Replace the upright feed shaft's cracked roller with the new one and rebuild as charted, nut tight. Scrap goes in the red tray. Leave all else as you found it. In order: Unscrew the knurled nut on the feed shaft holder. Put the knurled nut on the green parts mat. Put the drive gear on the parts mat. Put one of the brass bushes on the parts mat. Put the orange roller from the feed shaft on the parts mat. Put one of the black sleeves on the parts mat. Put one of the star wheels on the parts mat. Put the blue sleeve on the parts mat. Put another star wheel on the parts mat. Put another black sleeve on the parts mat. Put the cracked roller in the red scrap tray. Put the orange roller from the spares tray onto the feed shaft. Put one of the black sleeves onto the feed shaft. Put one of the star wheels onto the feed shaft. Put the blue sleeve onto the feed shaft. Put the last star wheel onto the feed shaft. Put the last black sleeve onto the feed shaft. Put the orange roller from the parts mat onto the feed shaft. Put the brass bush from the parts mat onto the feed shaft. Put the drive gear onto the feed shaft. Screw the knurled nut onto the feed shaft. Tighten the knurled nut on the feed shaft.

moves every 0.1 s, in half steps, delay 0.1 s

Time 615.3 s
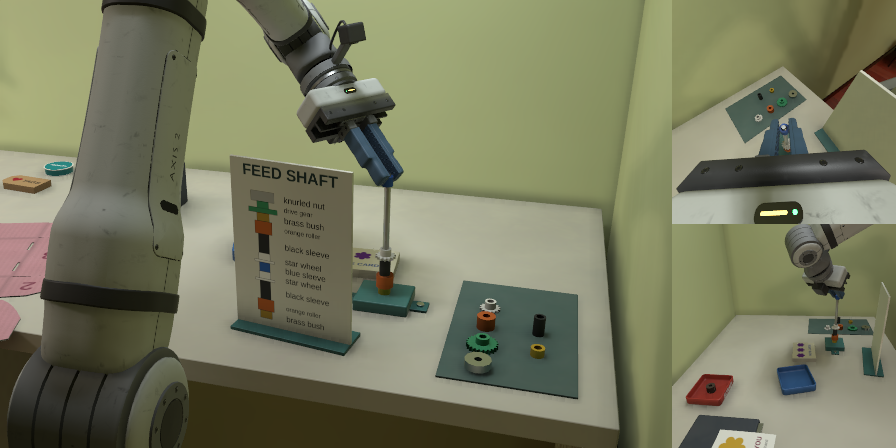C522 R518576477551564442425500434013e468500428

R498592501
R499566498
R500538500
R500514500
R500504500
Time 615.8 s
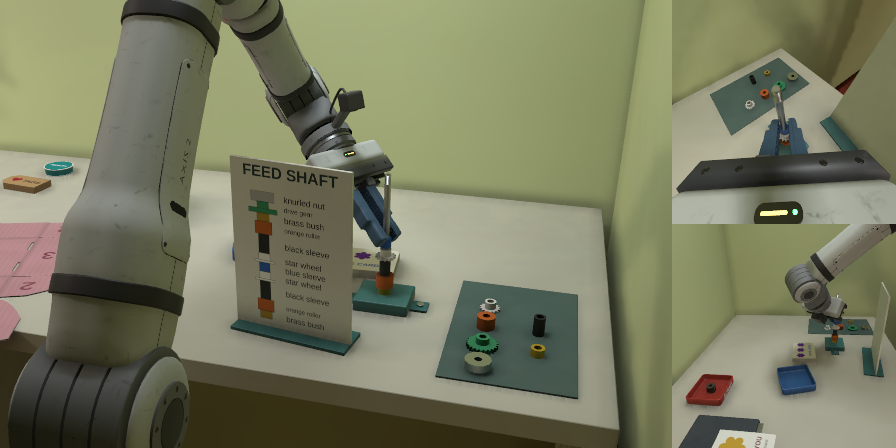C522 R518594477550564442425500434013e470505436

hold
hold
R500498500500500500524
hold
hold
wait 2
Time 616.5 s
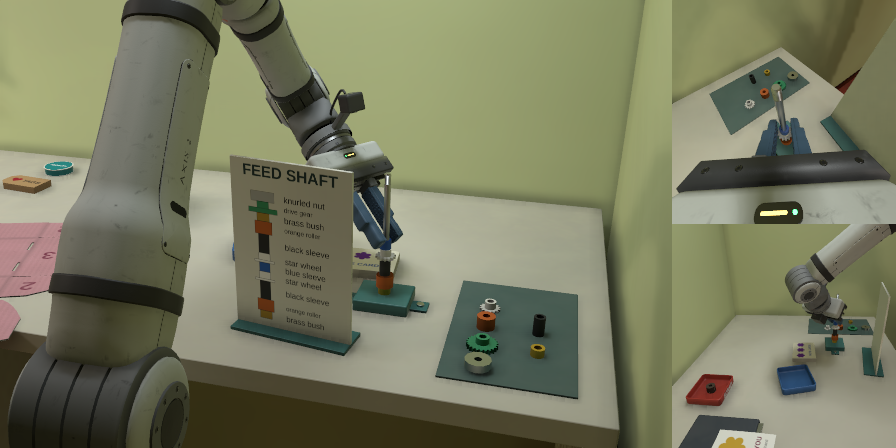C522 R518594477550564442425500434023e470505436

hold
hold
hold
R481500519
R469498540
R495484553500508500500
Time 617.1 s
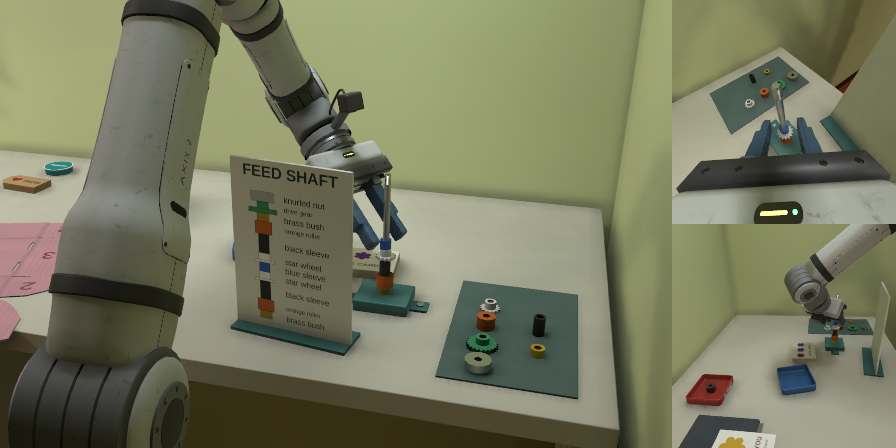C522 R517594479550564442425500434037e469506437

R535472547500518500500
R570484525500526500500
R587504500500530500500
R592524479500534500500
R586538466500538500500
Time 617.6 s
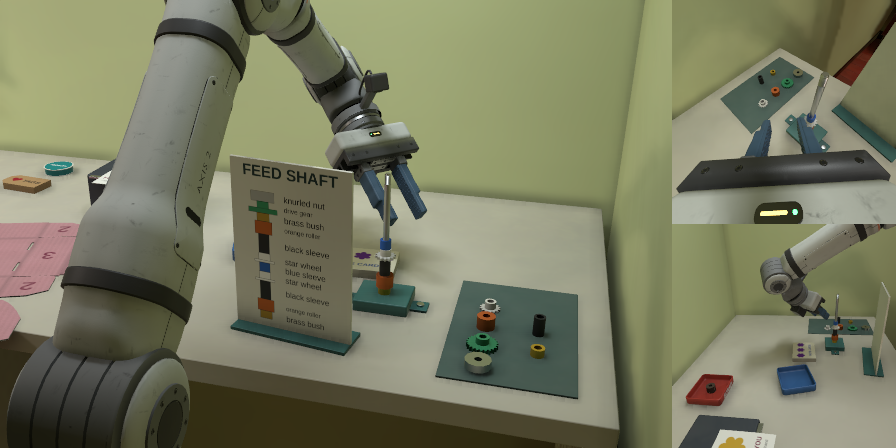C522 R527591488539564434414500449037e478514446

R577548461499536498500
R571550461499532498500
R554542467500524500500
R536530477500514500500
R519514487502508499500
